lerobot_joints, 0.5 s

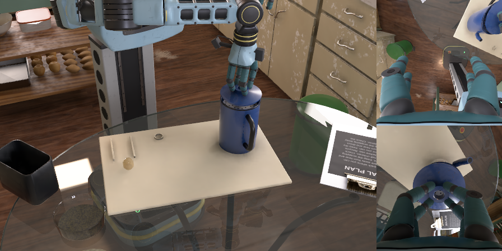R joints 107 -3 -101 61 -69 89 123, 502 60 970, 0 0 -100, -48 88 0, 13, tips 19 -15 130, 19 15 131, -19 18 131, -19 -19 131. L joints 152 59 -121 103 -56 107 -49, 393 292 1133, 0 0 -100, 0 -100 0, 112, tips 19 66 131, 19 -66 131, -19 -66 131, -19 66 131. Torso joints 625. Camera 1269 -639 1614, -66 45 -60, 57 82 0
{"right_j1.pos": 107.4, "right_j2.pos": -2.7, "right_j3.pos": -101.0, "right_j4.pos": 60.8, "right_j5.pos": -69.2, "right_j6.pos": 88.7, "right_j7.pos": 122.9, "right_grip.pos": 12, "right_thumb_x.pos": 19.3, "right_thumb_y.pos": -14.8, "right_thumb_z.pos": 130.3, "right_index_x.pos": 18.6, "right_index_y.pos": 14.6, "right_index_z.pos": 130.6, "right_middle_x.pos": -18.6, "right_middle_y.pos": 17.7, "right_middle_z.pos": 130.9, "right_ring_x.pos": -18.6, "right_ring_y.pos": -18.8, "right_ring_z.pos": 131.1, "left_j1.pos": 152.4, "left_j2.pos": 59.2, "left_j3.pos": -121.1, "left_j4.pos": 103.2, "left_j5.pos": -55.9, "left_j6.pos": 107.3, "left_j7.pos": -49.2, "left_grip.pos": 100, "left_thumb_x.pos": 18.6, "left_thumb_y.pos": 66.1, "left_thumb_z.pos": 131.0, "left_index_x.pos": 18.6, "left_index_y.pos": -66.1, "left_index_z.pos": 131.0, "left_middle_x.pos": -18.6, "left_middle_y.pos": -66.1, "left_middle_z.pos": 131.0, "left_ring_x.pos": -18.6, "left_ring_y.pos": 66.1, "left_ring_z.pos": 131.0, "t1.pos": 625.0}

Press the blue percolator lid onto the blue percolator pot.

{"right_j1.pos": 106.1, "right_j2.pos": -2.5, "right_j3.pos": -101.8, "right_j4.pos": 62.3, "right_j5.pos": -70.0, "right_j6.pos": 86.8, "right_j7.pos": 123.9, "right_grip.pos": 0, "right_thumb_x.pos": 18.6, "right_thumb_y.pos": -6.4, "right_thumb_z.pos": 127.4, "right_index_x.pos": 18.6, "right_index_y.pos": 0.0, "right_index_z.pos": 124.8, "right_middle_x.pos": -18.6, "right_middle_y.pos": 0.3, "right_middle_z.pos": 124.1, "right_ring_x.pos": -18.6, "right_ring_y.pos": -1.0, "right_ring_z.pos": 124.7, "left_j1.pos": 152.4, "left_j2.pos": 59.2, "left_j3.pos": -121.1, "left_j4.pos": 103.2, "left_j5.pos": -55.9, "left_j6.pos": 107.3, "left_j7.pos": -49.2, "left_grip.pos": 100, "left_thumb_x.pos": 18.6, "left_thumb_y.pos": 66.1, "left_thumb_z.pos": 131.0, "left_index_x.pos": 18.6, "left_index_y.pos": -66.1, "left_index_z.pos": 131.0, "left_middle_x.pos": -18.6, "left_middle_y.pos": -66.1, "left_middle_z.pos": 131.0, "left_ring_x.pos": -18.6, "left_ring_y.pos": 66.1, "left_ring_z.pos": 131.0, "t1.pos": 625.1}
